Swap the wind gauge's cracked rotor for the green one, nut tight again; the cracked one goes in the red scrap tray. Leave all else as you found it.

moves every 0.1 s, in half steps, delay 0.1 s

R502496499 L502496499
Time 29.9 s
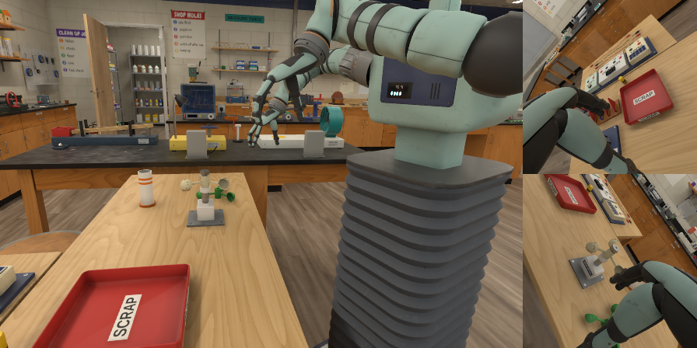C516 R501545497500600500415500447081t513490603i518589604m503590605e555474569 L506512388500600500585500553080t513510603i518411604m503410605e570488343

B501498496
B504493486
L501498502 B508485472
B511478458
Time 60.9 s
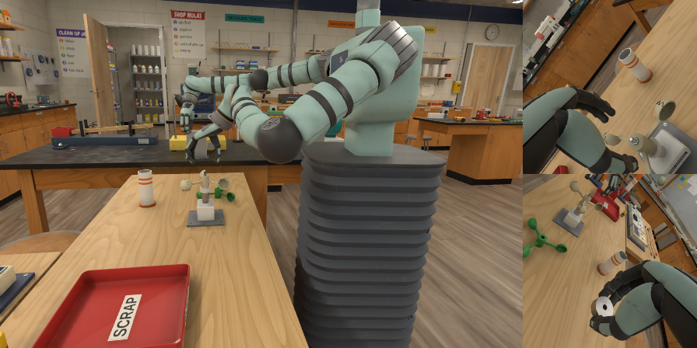C516 R422545556500600500480500402020t513522604i520555605m505554605e496493573 L456553463500600500600500501055t512495604i520427605m505427605e508524395

L500534498
L500538498t500494500i500504500m500505500
L500536498t500496500i500505500m500505500
L500528500t500496500m500505500
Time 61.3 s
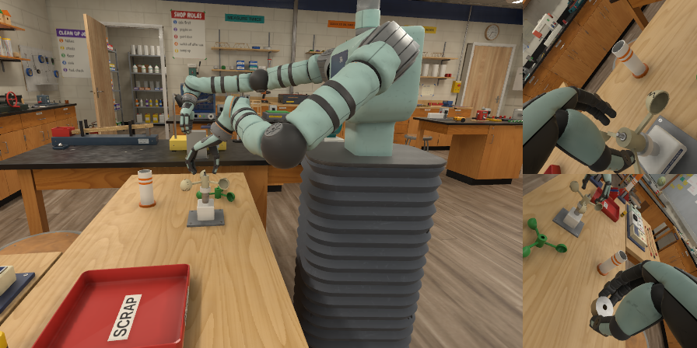C516 R422545556500600500480500402020t513522604i520555605m505554605e496493573 L456562463500600500600500501043t513488604i520431605m505432605e510527395

L502514500t500496500i500505500m500505500
Li500505500m500505500
L503498497t500496500i500505500m500505500
Li500505500m500505500
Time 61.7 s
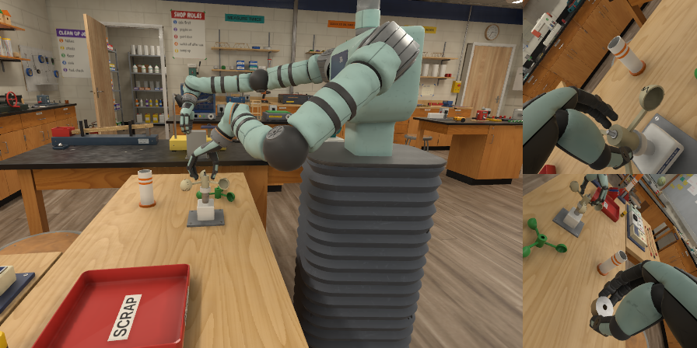C516 R422545556500600500480500402020t513522604i520555605m505554605e496493573 L456564463500600500600500501033t513484604i520437606m505439605e511528395

Lt500497500i500505500m500505500
Lt500497500i500506500m500505500
Lt500497500i500506500m500505500
Lt500497500i500506500m500505500
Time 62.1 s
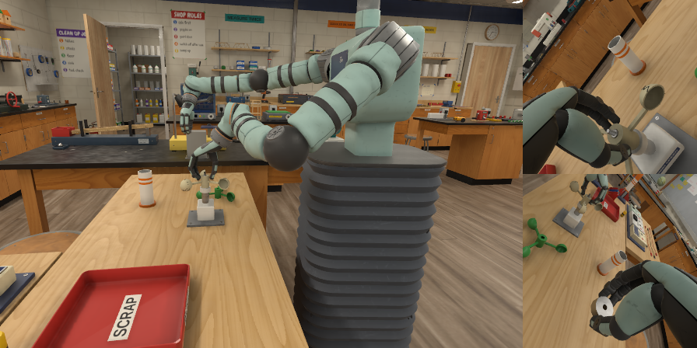C516 R422545556500600500480500402020t513522604i520555605m505554605e496493573 L456564463500600500600500501023t513480604i520444606m505445605e511528395

Lt500496500i500506500m500505500
Li500506500m500505500
Lt500501500i500502500m500501500
Lt500496499i500503499m500502499
L502494499t501492498i499504498m500503498
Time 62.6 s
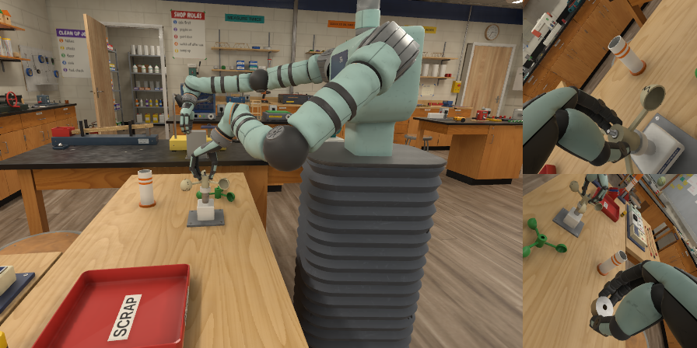C516 R422545556500600500480500402020t513522604i520555605m505554605e496493573 L456564463500600500600500501019t513480604i520448606m505448606e511528395

L502480499t501489498i499506498m500504498
L502462499
L502444500t501489498i499507498m500505498
L503432497
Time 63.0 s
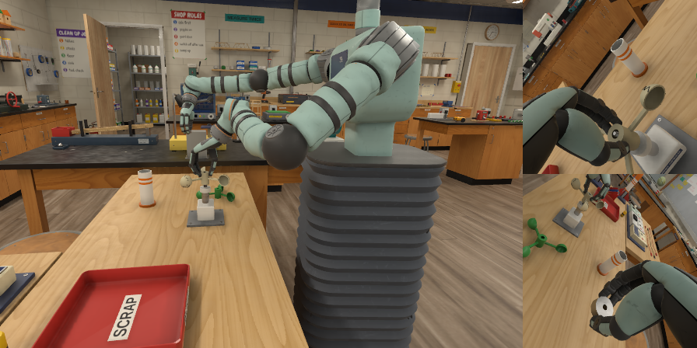C516 R422545556500600500480500402020t513522604i520555605m505554605e496493573 L456559463500600500600500501016t513478604i520448606m506449605e509526395

L501436482
L497448462t501489497m499505498
L492472434
L491496407
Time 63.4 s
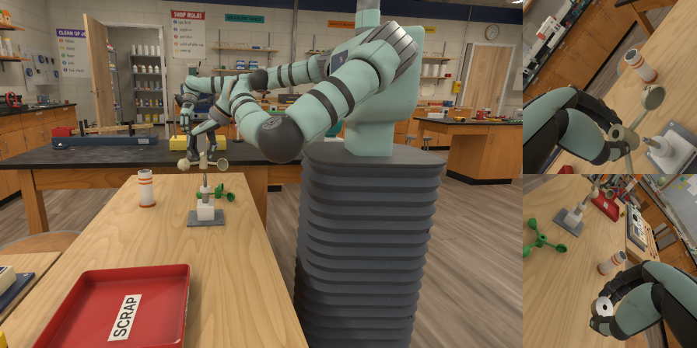C516 R422545557500600500480500402020t513522604i520555605m505554605e496493573 L455547457500600500600500501016t513478604i520448606m505449605e509522389

L490508396
L490512396500498500500
L489516398
R504496499 L489520400
